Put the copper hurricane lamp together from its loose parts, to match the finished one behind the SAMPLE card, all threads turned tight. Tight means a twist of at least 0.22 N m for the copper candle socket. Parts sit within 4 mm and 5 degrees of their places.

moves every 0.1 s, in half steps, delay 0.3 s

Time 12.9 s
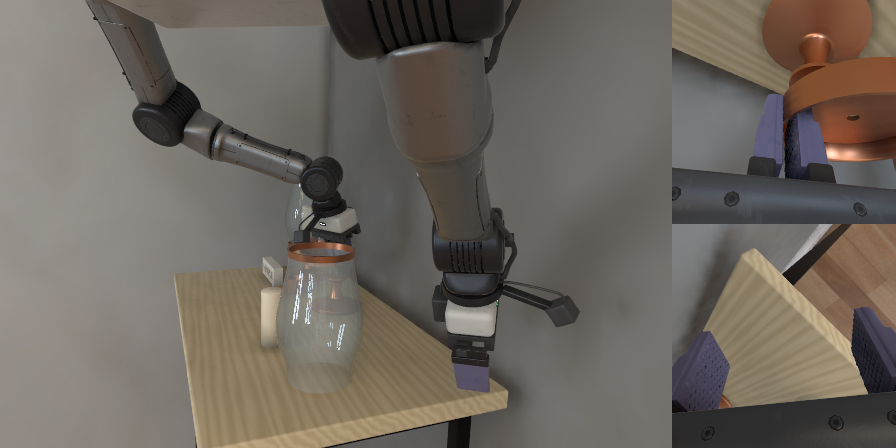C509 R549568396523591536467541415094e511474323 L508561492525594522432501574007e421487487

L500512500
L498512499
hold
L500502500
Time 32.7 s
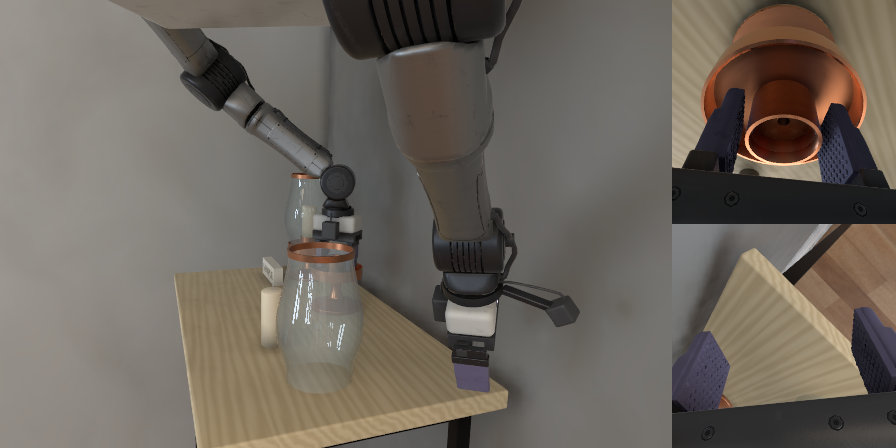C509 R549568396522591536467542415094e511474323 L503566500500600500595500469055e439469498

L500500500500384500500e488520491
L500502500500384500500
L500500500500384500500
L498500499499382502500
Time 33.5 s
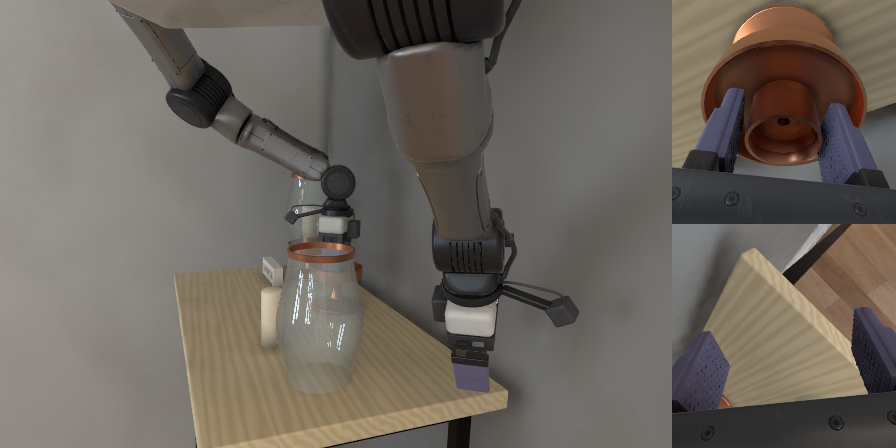C509 R548568396522591536467541415094e511474323 L503566500500600500521500598055e433478494

L500500500500384500500e489522483
L500500500500384500500
L500500500500384500500
L501502498500384500500e492526476
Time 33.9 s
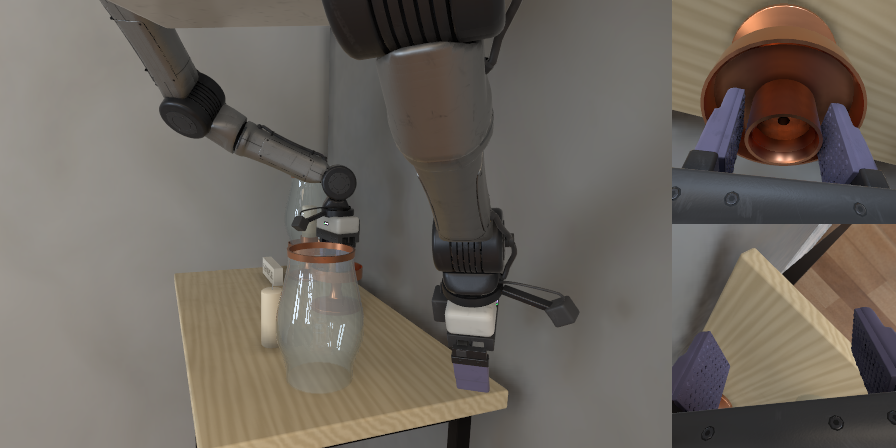C509 R549568396522591536467541415094e511474323 L503566500500600500442500581055e431483490

L500502500500384500500
L502500501502384501500
L500500500500392500500e496524475
L501500498500430500500
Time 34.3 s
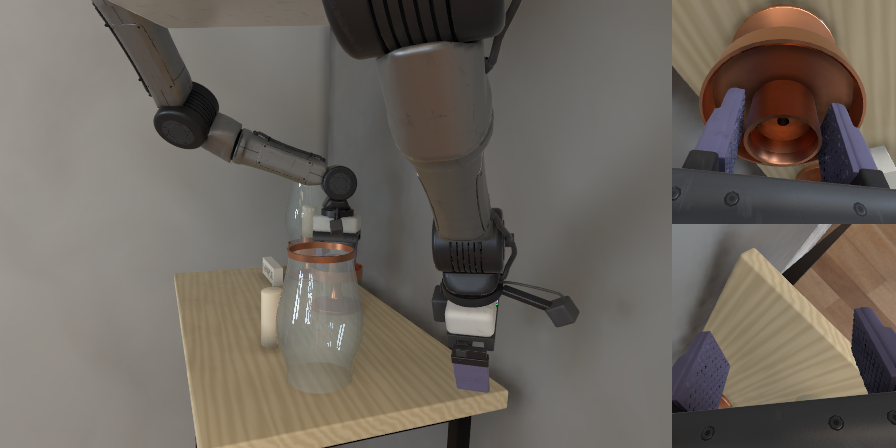C509 R549568396522591536467541415094e511474323 L503566500500600500401500511055e429488486

hold
hold
hold
L500500500500500500460
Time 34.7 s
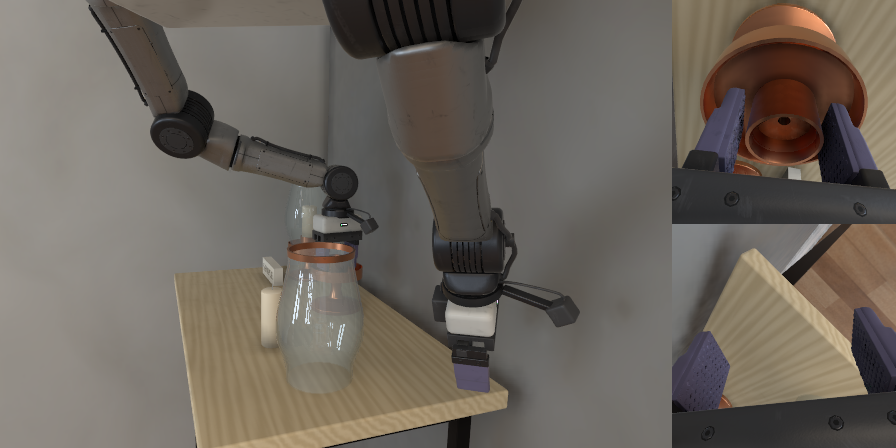C509 R549568396522591536467541415094e511474323 L503566500500600500413500451055e429492481

L500500500500500500460
L500500500500500500460
L500500500500500500460
L500500500500500500460
L500500500500500500490
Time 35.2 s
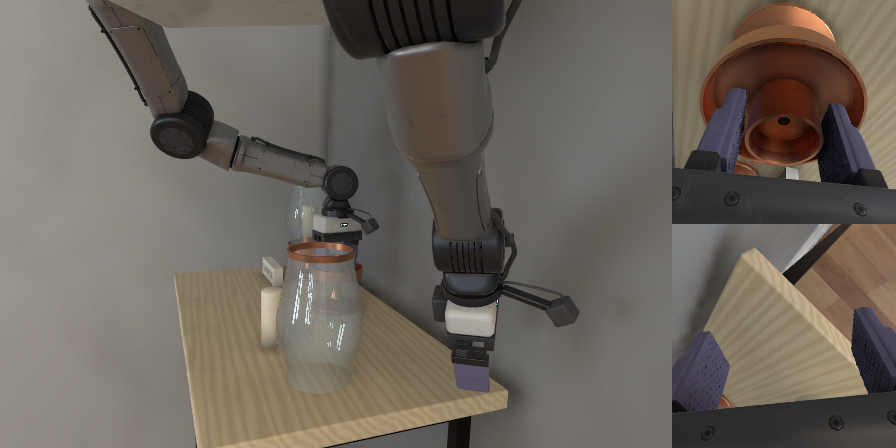C509 R549568396522591536467541415094e511474323 L503566500500600500413500451049e429492481

L500500500500524500490
L500502500500570500490
L500502500500604500500
L500502500500614500500e506472530
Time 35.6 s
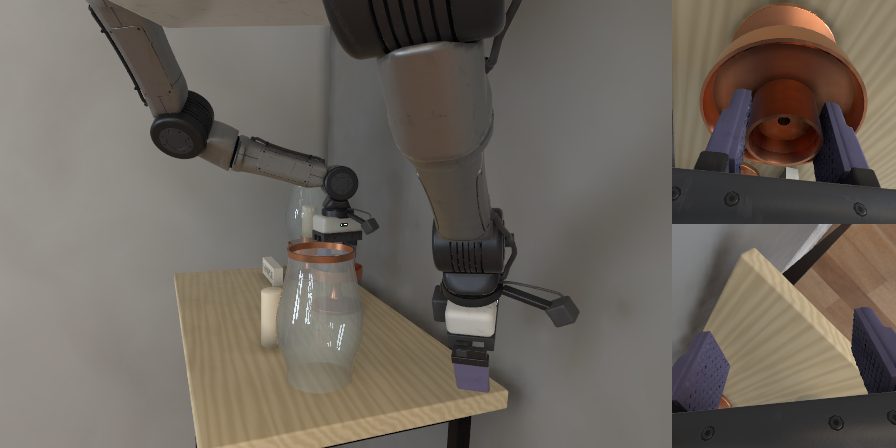C509 R549568396522591536467541415094e511474323 L503566500500600500412500452047e429493481

L500502500500616500500
L500502500500616500500
L500502500500616500500e511472523
L500502500500616500500
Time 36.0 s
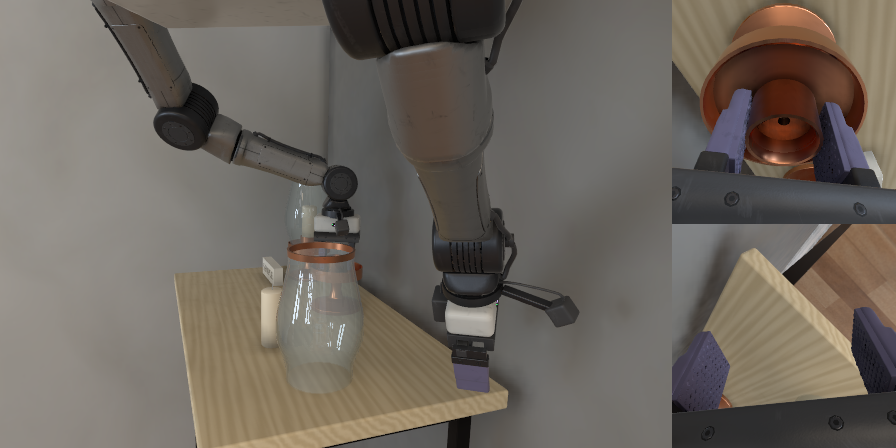C509 R549568396522591536467542415094e511474323 L503566500500600500402500522047e429489485

L500502500500616500500
L500502500500616500500
L500502500500616500500e515472518
L500502500500616500500
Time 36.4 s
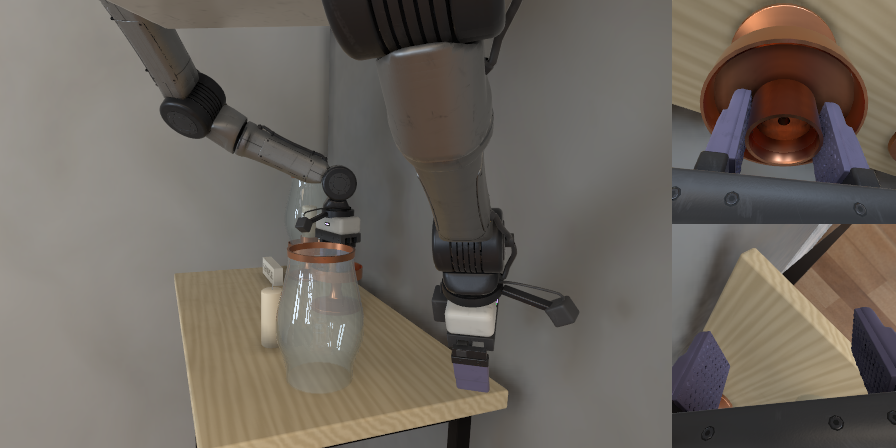C509 R549568396522591536467541415094e511474323 L503566500500600500450500587047e431483490

L500502500500616500500
L500502500500616500500
L500502500500616500500e517476513
L500502500500618500500
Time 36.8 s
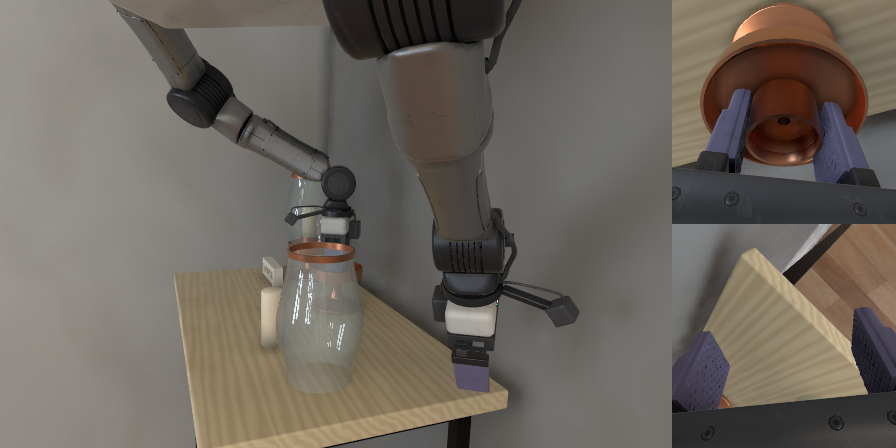C509 R549568396522591536467542415094e511474323 L503566500500600500531500595047e434478494

L499502502500618500500
L499502502500616500500
L499502502500616500500e517480506
L499502502500616500500
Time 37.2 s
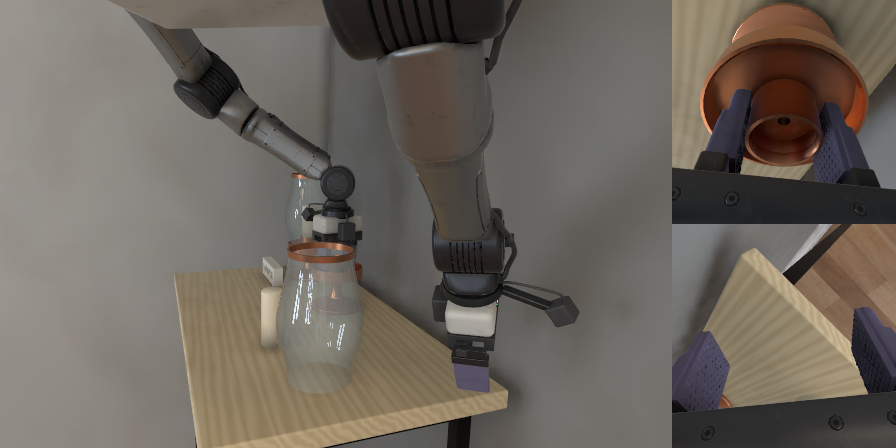C509 R549568396522591536467542415094e511474323 L503566500500600500591500540047e436473496

L500502500500616500500
L500502500500616500500
L500502500500616500500e518484504
L500502500500616500500
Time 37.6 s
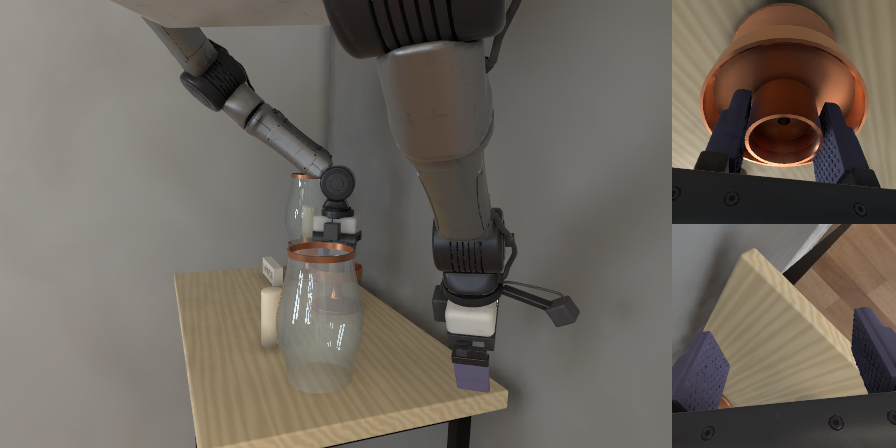C509 R549568396522591536467541415094e511474323 L503566500500600500591500460047e439469498

L500502500500592500500
L500502500500548500500
hold
hold
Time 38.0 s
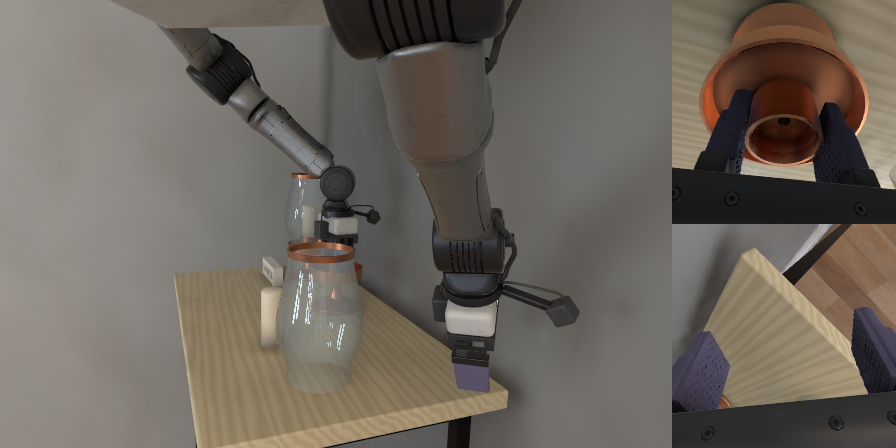C509 R549568396522591536467541415094e511474323 L503566500500600500533500406047e442466499

L500502500500500500510
L500502500500500500509
hold
hold
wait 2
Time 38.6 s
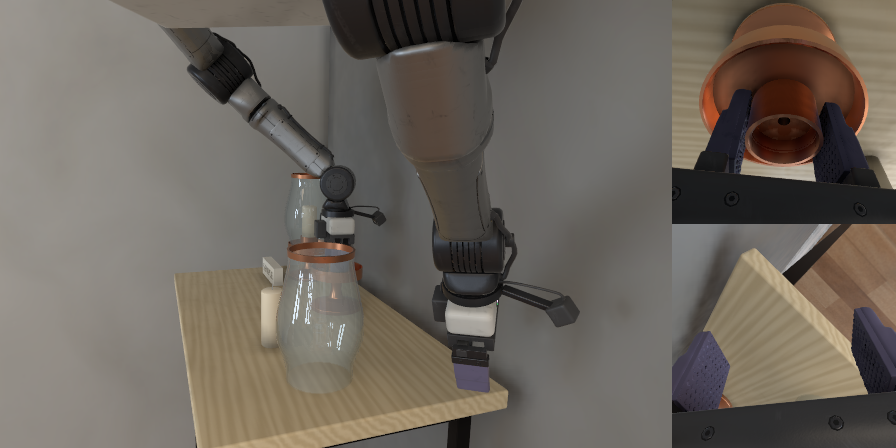C509 R549568396522591536467541415094e511474323 L503566500500600500521500402047e443465499

L502498501500492500500
L502498501500452500500
L500498500500410500500e492506499
L498500499500388500500
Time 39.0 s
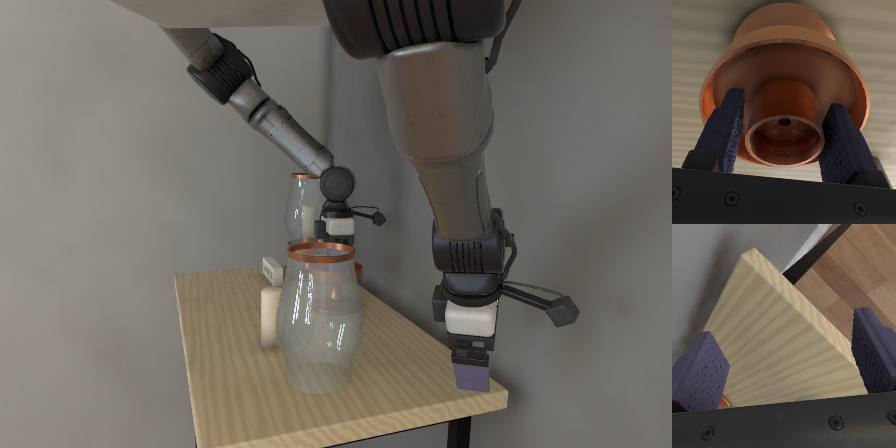C509 R549568396522591536467541415094e511474323 L503567500500600500521500402056e443465499

L500500500500384500500
L500500500500384500500e487516495
L500500500500384500500
L500500500500384500500
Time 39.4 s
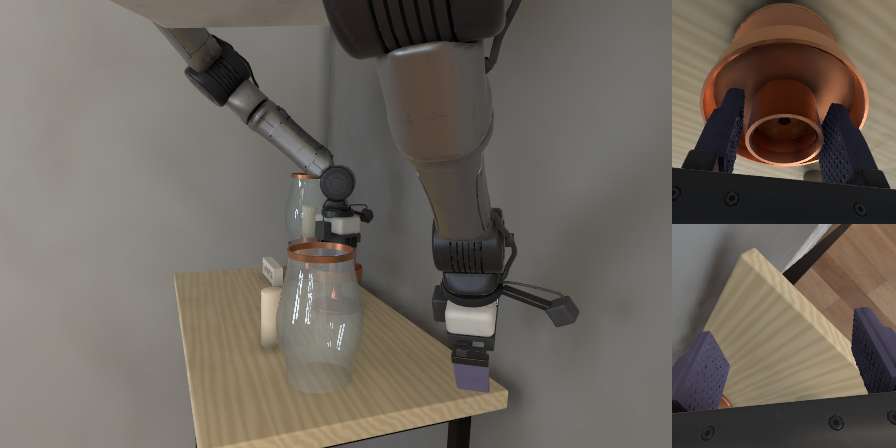C509 R549568396522591536467541415094e511474323 L503566500500600500567500426056e441467498

L498502499500384500500e488518493
L500500500500384500500
L502500501500384500500
L500500500500384500500
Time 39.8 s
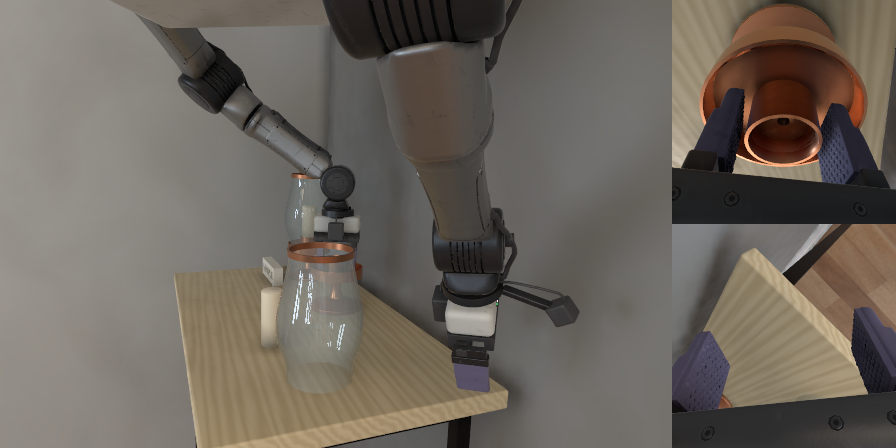C509 R549568396522591536467541415094e511474323 L503566500500600500600500500056e438471497

L498500499500384500500e488520491
L500500500500384500500
L502500501500384500500
L501502498500384500500e489524485
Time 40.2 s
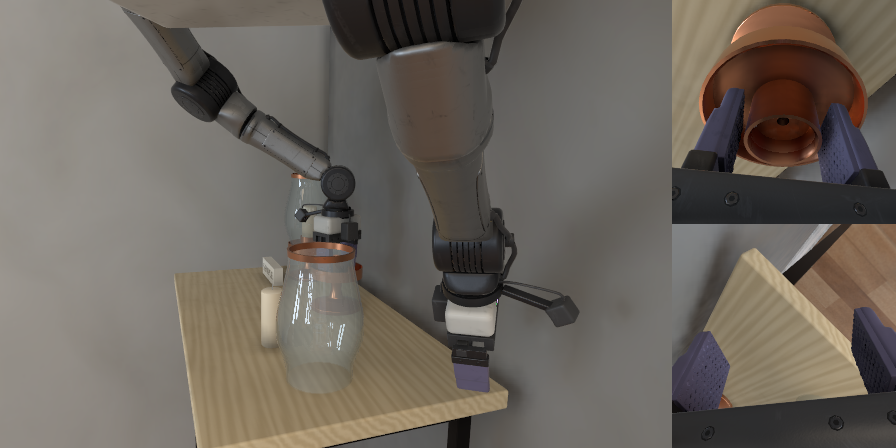C509 R549568396522591536467541415094e511474323 L503566500500600500567500574056e435475495

L500500500500384500500
L500500500500384500500
L498500499500382500500e490524481
L498502499500384500500
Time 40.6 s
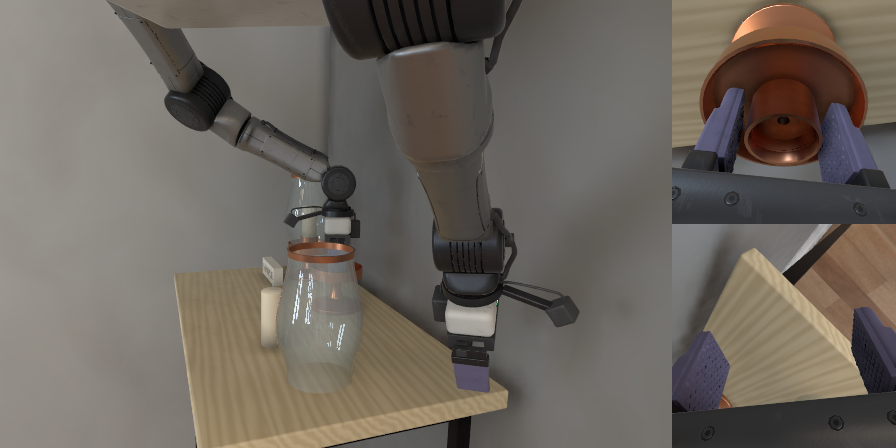C509 R549568396522591536467541415094e511474323 L503566500500600500490500600056e433480492

L502500501500384500500
L500500500500384500500e493526478
L501500498500384500500
L500500500500384500500
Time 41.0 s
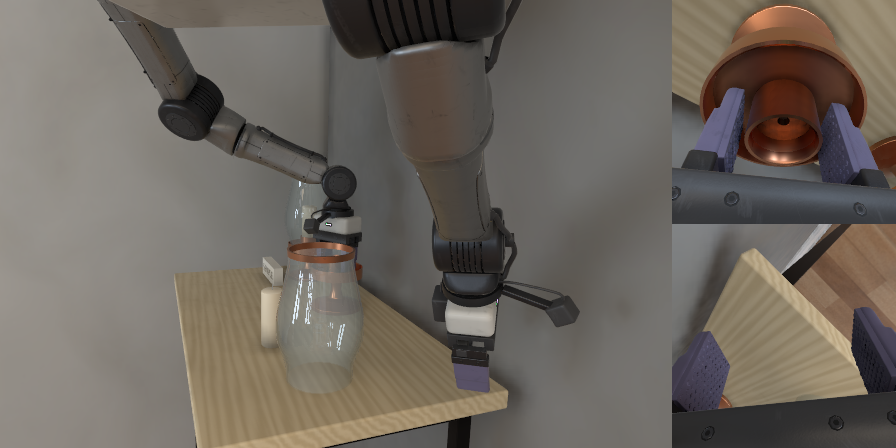C509 R549568396522591536467541415094e511473323 L503566500500600500419500559056e430485488

L500500500500392500500e495526474
L500500500500430500500
hold
L500500500502496501500
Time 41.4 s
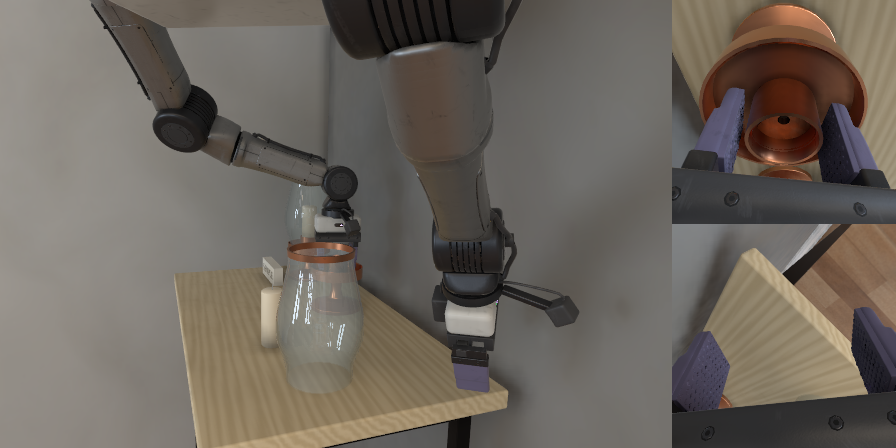C509 R549568396522591536467542415094e511474323 L503566500500600500402500480056e429490483

hold
hold
L500500500500500500460
L500500500498500499460
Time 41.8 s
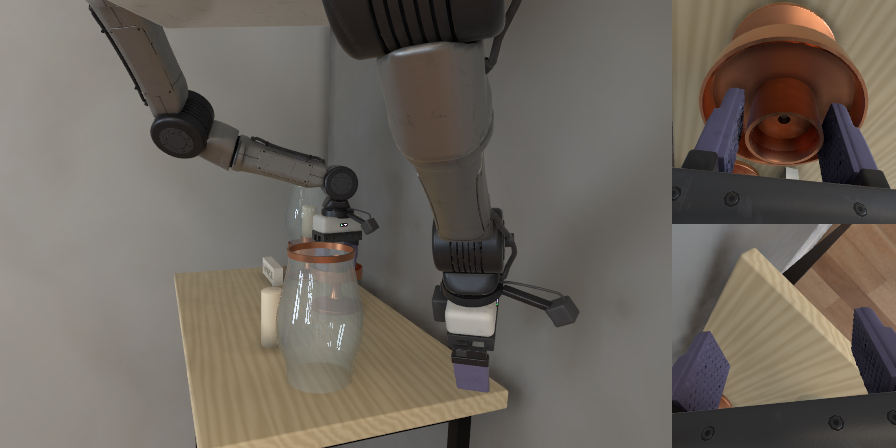C509 R549568396522591536467541415094e511474323 L503566500500600500413500451056e429492481

L500500500498500499460
hold
hold
L500500500502500501460
L500500500500508500490
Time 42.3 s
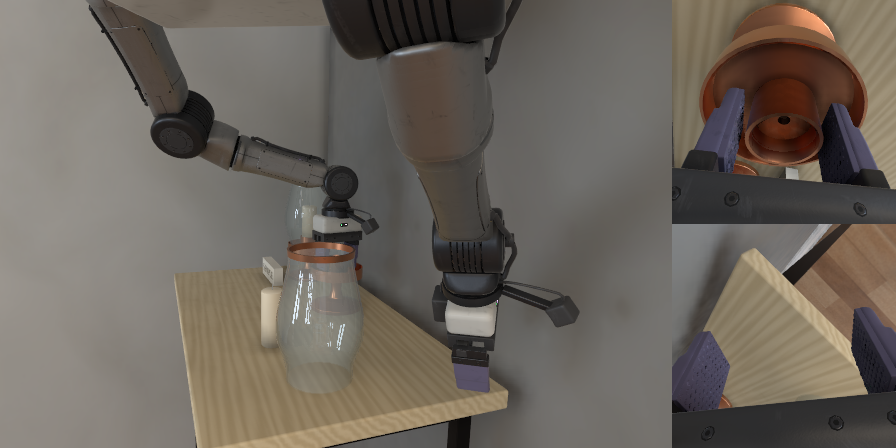C509 R549568396522591536467541415094e511474323 L503566500500600500413500451056e429492481

L500502500500546500490
L500502500500588500490e504478523
L500502500500612500500
L500502500500616500500
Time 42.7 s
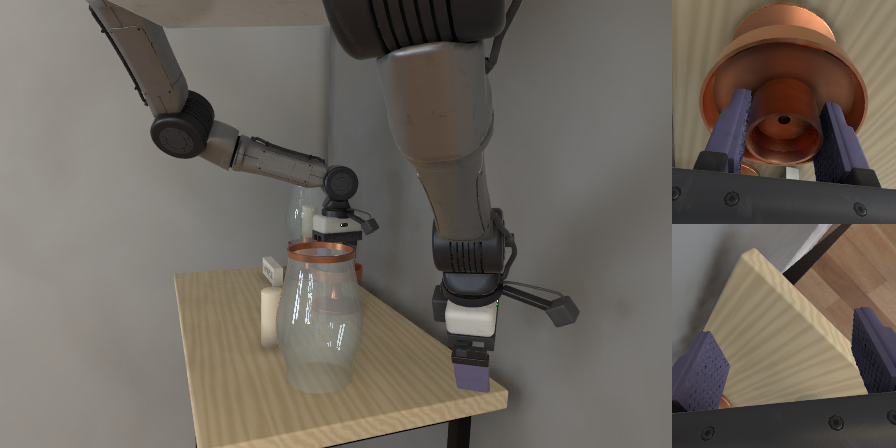C509 R549568396522591536467541415094e511474323 L503566500500600500412500453048e429492481

L500502500500616500500e510472525
L500502500500616500500
L500502500500618500500
L500502500500618500500e511474521
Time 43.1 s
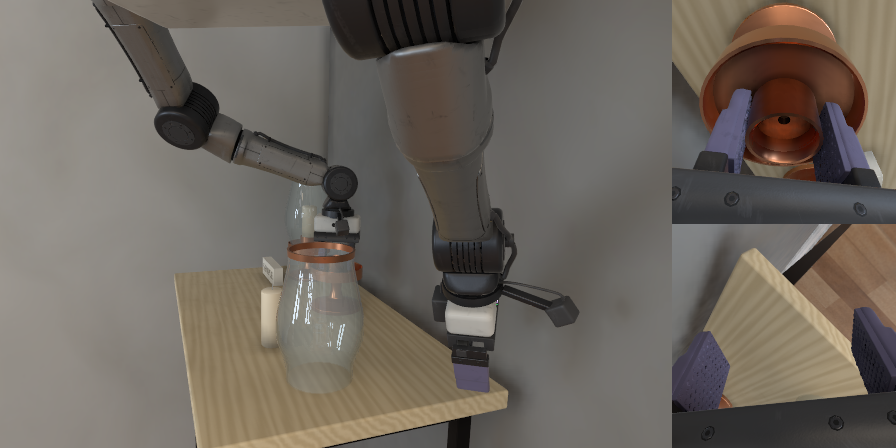C509 R549568396522591536467542415094e511474323 L503566500500600500402500522047e430488486

L500502500500616500500
L500502500500616500500
L500502500500616500500e513474516
L500502500500616500500
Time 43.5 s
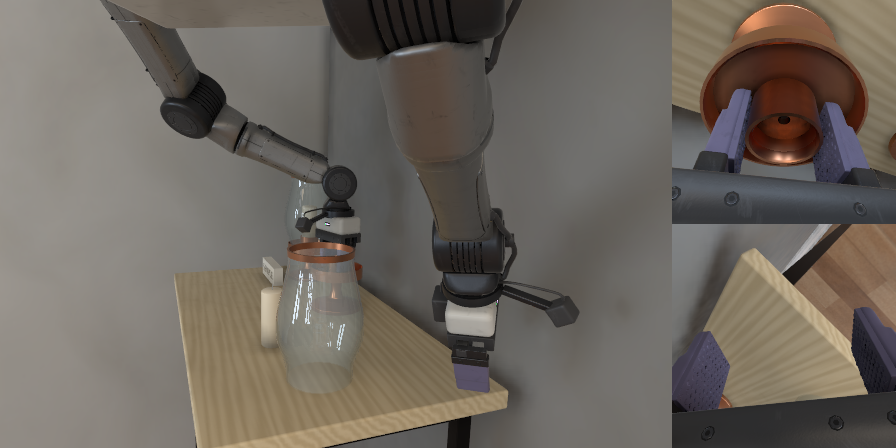C509 R549568396522591536467542415094e511474323 L503566500500600500451500587047e432482491

L499502502500616500500
L499502502500616500500
L499502502500616500500e515478510
L499502502500616500500
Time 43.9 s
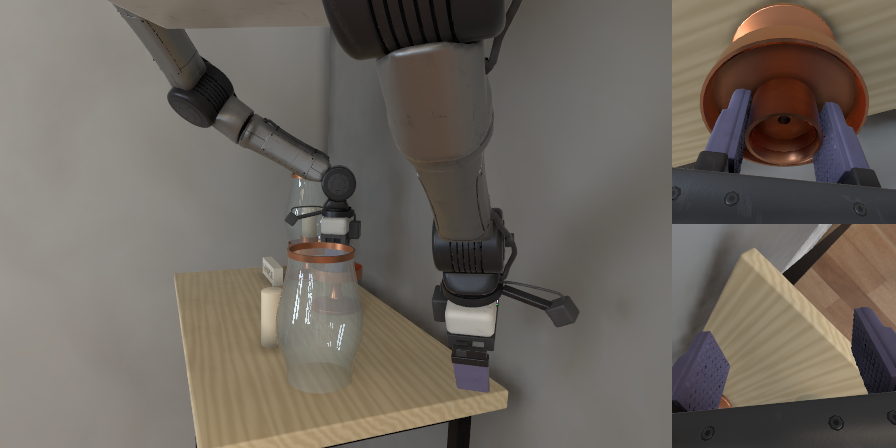C509 R549568396522591536467541415094e511474323 L503566500500600500531500595047e434477494

L499502502500616500500
L499502502500616500500e516480508
L499502502500616500500
L499502502500616500500
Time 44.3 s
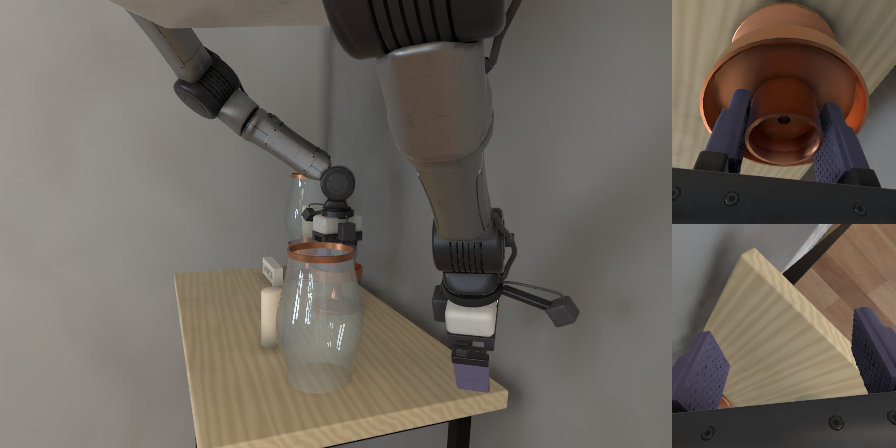C509 R549568396522591536467541415094e511474323 L503566500500600500591500541047e437472496

L501502503500616500500
L501502503500618500500e518484504
L501502503500616500500
L501502503500608500500
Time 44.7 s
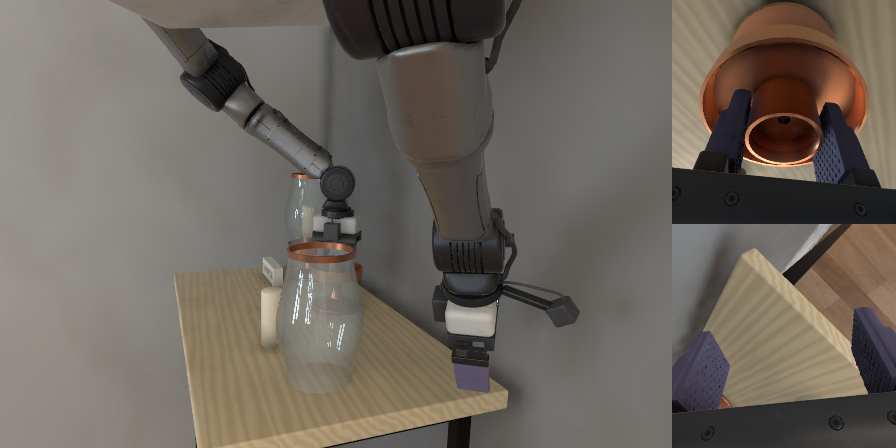C509 R549568396522591536467541415094e511474323 L503566500500600500592500460047e440469498

L502502501500570500500
L502502501500528500500
hold
hold
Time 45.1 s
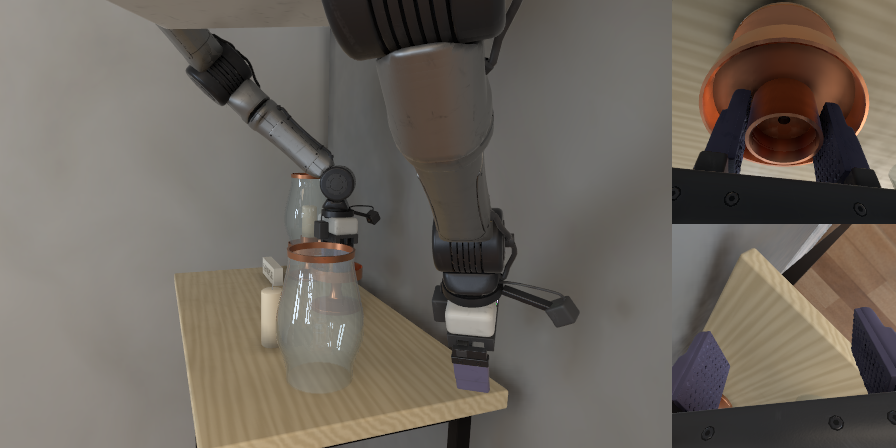C509 R549568396522591536467541415094e511474323 L503566500500600500534500406047e442466499

L502502501500500500510
L502502501500500500508
hold
hold
hold
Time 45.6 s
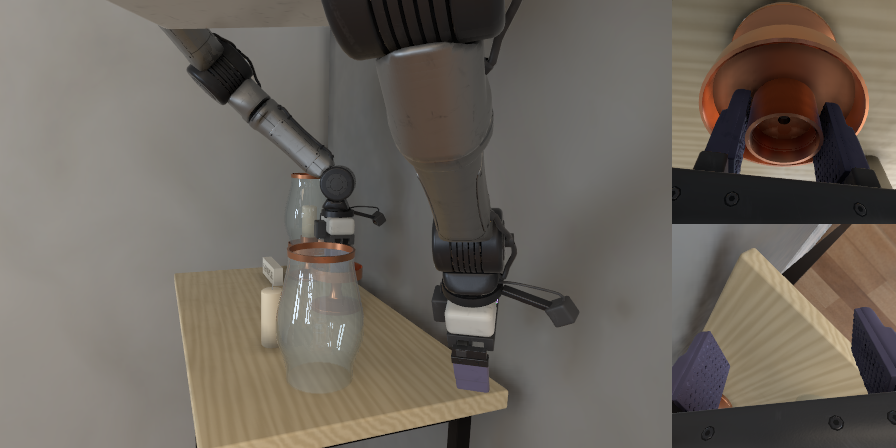C509 R548568396522591536467541415094e511474323 L503566500500600500521500402047e443465499

hold
L500500500500490500500
L500500500500450500500e498500499
L500500500500406500500e487516495
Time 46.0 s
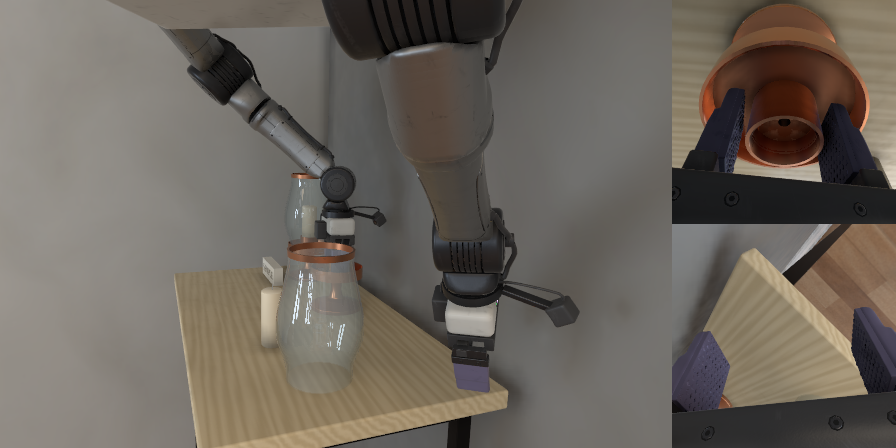C509 R549568396522591536467541415094e511474323 L503567500500600500521500402055e443466499

L500498500500382500500e473530492
L498500499500376500500
L500500500502376501500
L502500501502376501500
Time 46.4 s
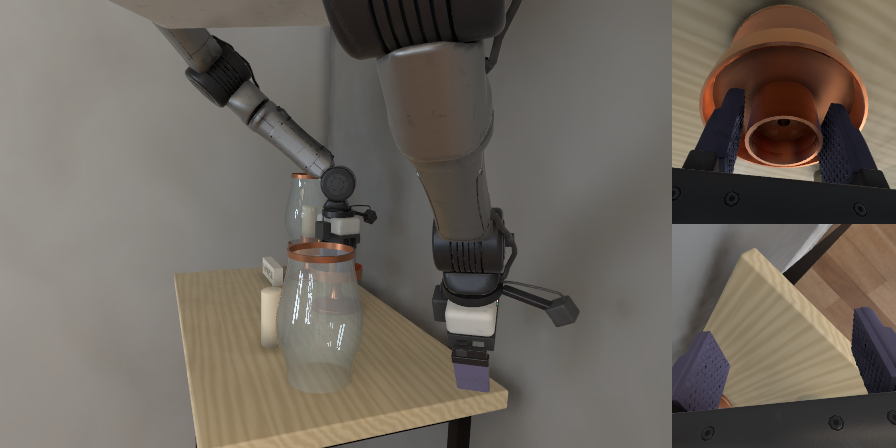C509 R549568396522591536467542415094e511474323 L503567500500600500561500421055e442467498

L500500500500376500500e486520491
L498500499500376500500
L500500500500378500500
L500502500500378500500
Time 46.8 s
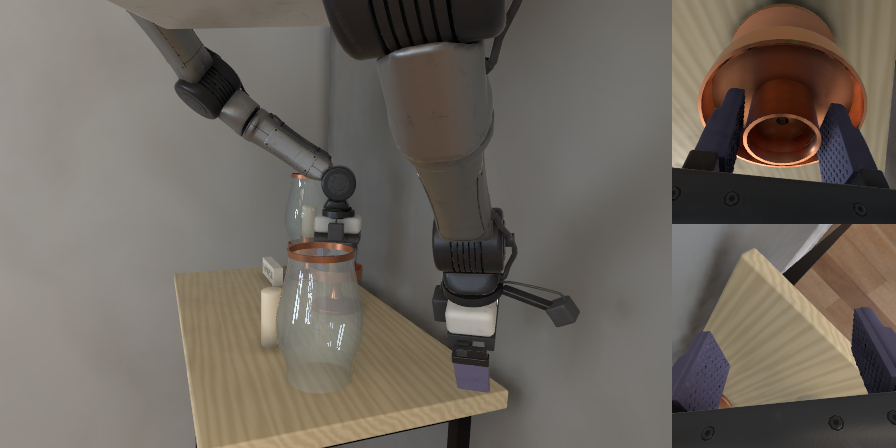C509 R549568396522591536467541415094e511474323 L503566500500600500600500498055e437473496

L500502500500376500500e488522487
L500500500502376501500
L502498501502376501500
L501500498500376500500
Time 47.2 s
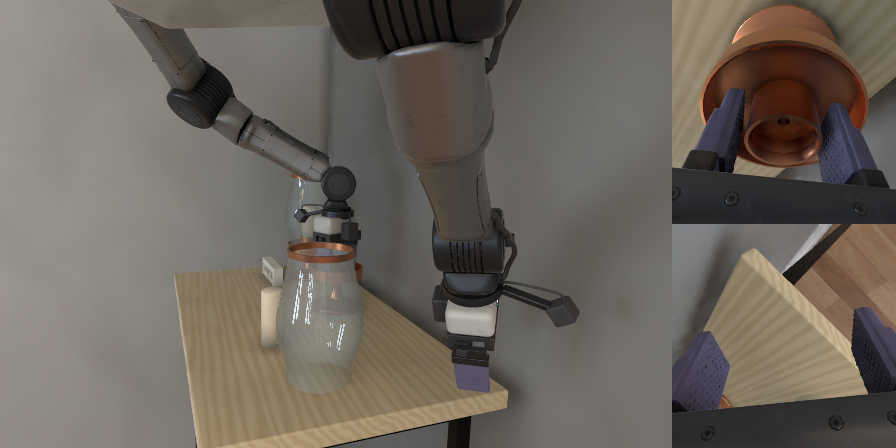C509 R549568396522591536467541415094e511474323 L503567500500600500565500576055e434478493

L498502499500376500500e488526481
L500502500500376500500
L500500500501376498500
L501500498500378500500
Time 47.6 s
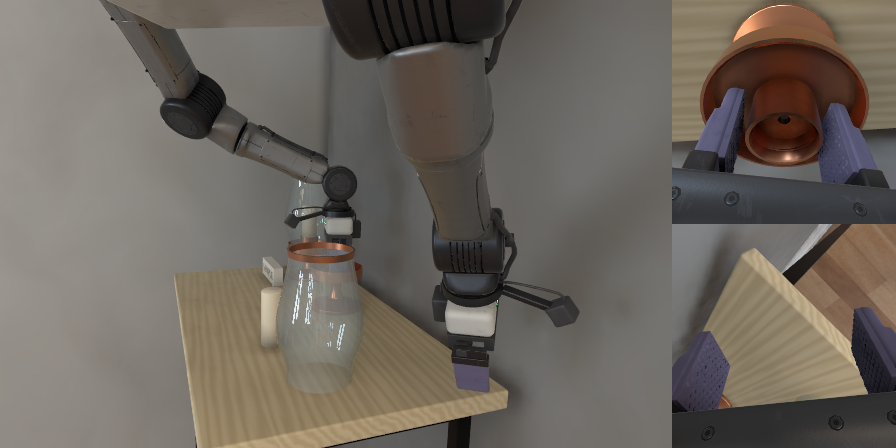C509 R549568396522591536467541415094e511474323 L503566500500600500482500598055e431483490

L500500500500378500500e495524474
L502500501500376500500
L500500500502376501500
L499502497500384500500e498526471
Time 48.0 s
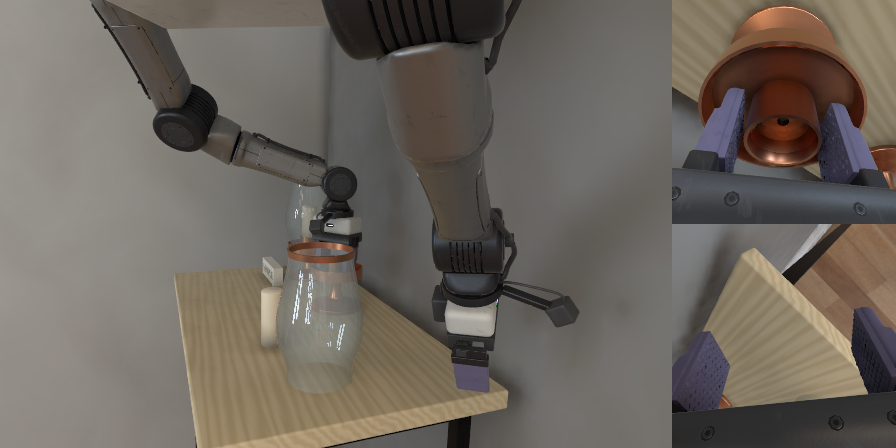C509 R548568396522591536467541415094e511474323 L503566500500600499412500548055e429489485

L501500498500426500500
L499500502500470500500
hold
L500500500
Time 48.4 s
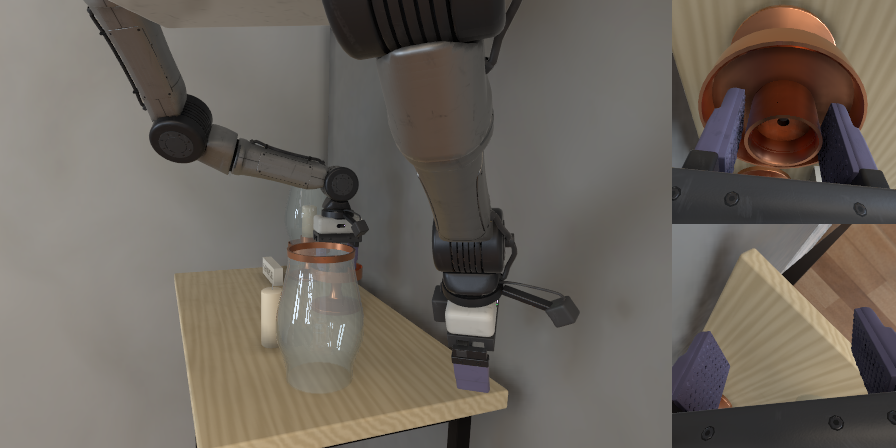C509 R549568396522591536467541415094e511474323 L503567500500600500406500467055e429494479

L500500500500502500460
L500500500500502500460
L500500500500500500460
hold
L500500500500500500460
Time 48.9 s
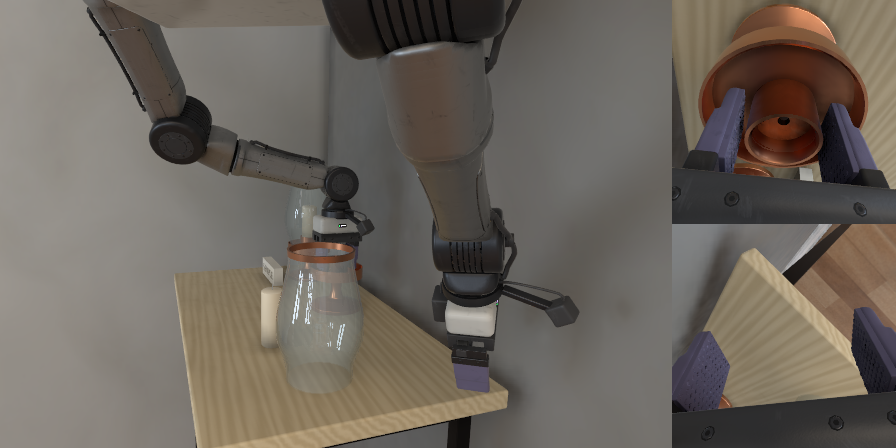C509 R549568396522591536467541415094e511474323 L503566500500600500407500462055e429495478

L500500500500502500490
L500500500500508500490
L500502500500548500490
L500502500500590500500
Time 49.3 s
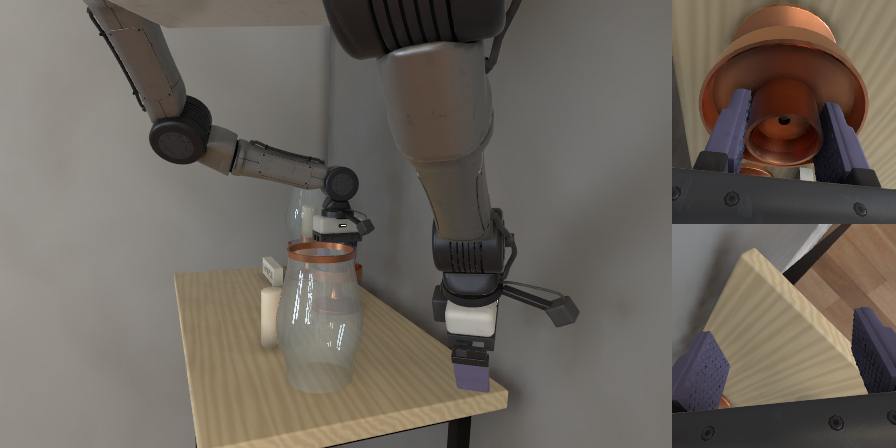C509 R549568396522591536467541415094e511474323 L503566500500600500407500462048e429495478

L500502500500614500500
L500504500500618500500e505472532
L500504500500618500500
L500504500500618500500
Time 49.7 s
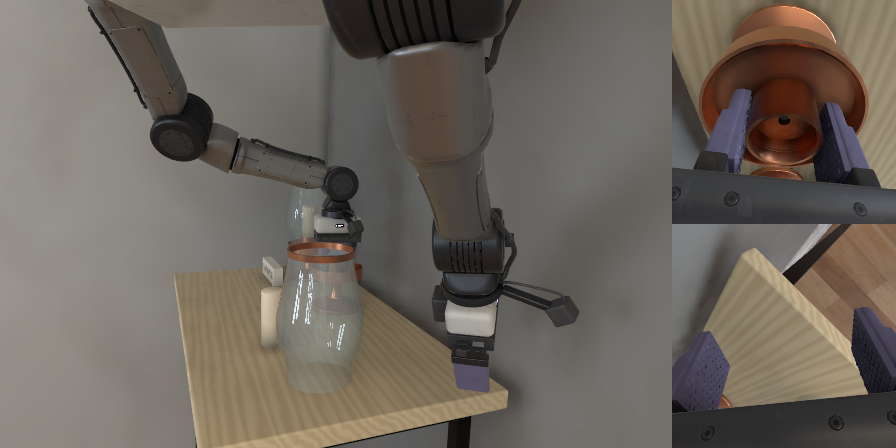C509 R549568396522591536467541415094e511474323 L503566500500600500400500494047e429493480

L500506500500618500500
L500506500500618500500e511472523
L500506500500618500500
L500508500500618500500
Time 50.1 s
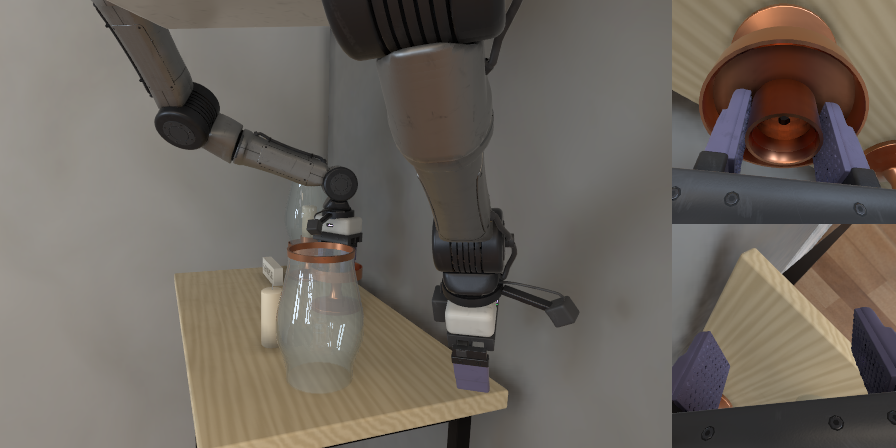C509 R549568396522591536467541415094e511474323 L503567500500600500429500571047e430488486

L500508500500618500500
L500508500500620500500e516474515
L499510502500620500500e518474515
L499510502500618500500e517478511
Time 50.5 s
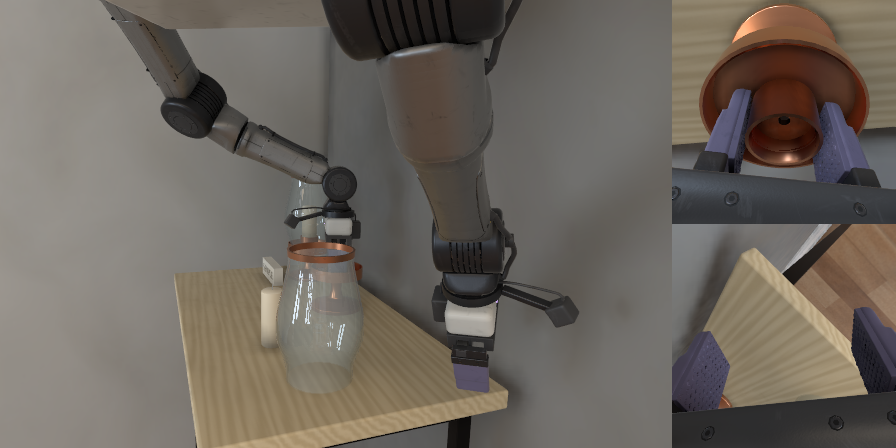C509 R548568396522591536467541415094e511474323 L503567500500600500506500600047e432482491

L499510502500618500500e516482508
L499510502500618500500e517484506
L499510502500618500500e517484506
L499510502500618500500e518486504
